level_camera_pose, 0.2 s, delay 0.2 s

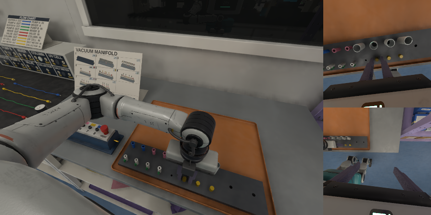R 389 129 -15, 0 100 0, 89 0 -45, 128. L 80 489 187, 0 100 0, 94 0 -33, 24. Base. Head 27 42. Camera 534, 0 67 74, 100 0 0
R597532246500600500589500455128 L520622297500600500594500467024 B500500500 E500500

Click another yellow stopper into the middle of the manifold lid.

L520625297500600500594500467024 E501500
